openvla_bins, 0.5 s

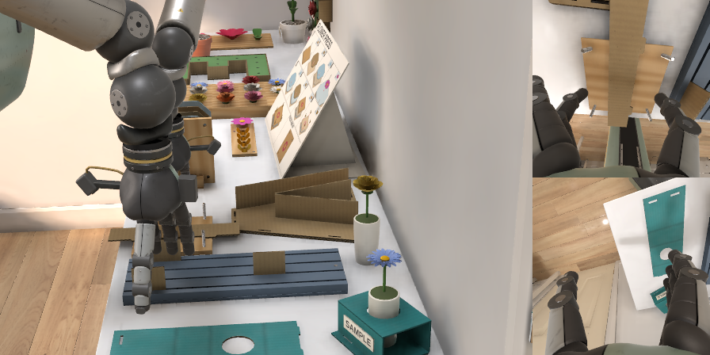R -139 119 1138, 3 92 39, 15 -39 91, 126, tips 0 -75 145, 23 74 147, 0 74 147, -23 74 147. L -178 55 1697, 2 92 39, 6 39 -92, 99, tips 0 60 145, 23 -102 129, 0 -57 147, -23 -103 129. Camera 771, -3 -92 -39

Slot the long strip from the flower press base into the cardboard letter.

128 128 128 128 128 128 255 128 128 128 128 128 128 128 128 128 128 128 128 128 135 131 128 128 128 137 128 120 128 128 128 128 128 142 119 128 128 128
